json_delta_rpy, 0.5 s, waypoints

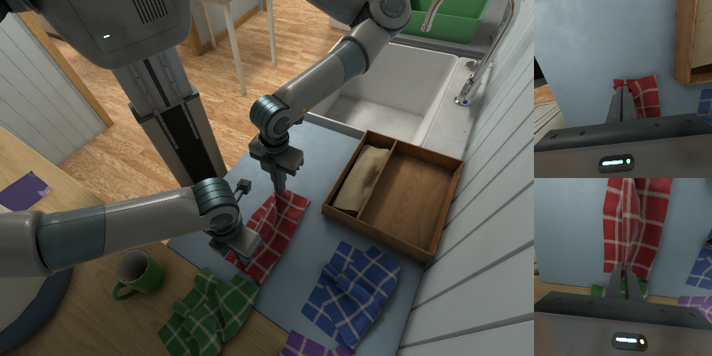R 540 -58 33, 0 1 -100, 92 39 0, 9. L 433 131 41, 1 0 -100, 92 39 0, 2. Base. Camera 802 -78 669, -54 25 -81, 55 83 -11

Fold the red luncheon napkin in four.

{"right": {"position": {"x": 6.4, "y": 1.1, "z": -14.7}, "rotation": {"roll": -0.2, "pitch": 0.0, "yaw": -0.1}, "grip": 0.05}, "left": {"position": {"x": 8.0, "y": 5.7, "z": -20.6}, "rotation": {"roll": 0.3, "pitch": 0.3, "yaw": -0.1}, "grip": 0.04}}
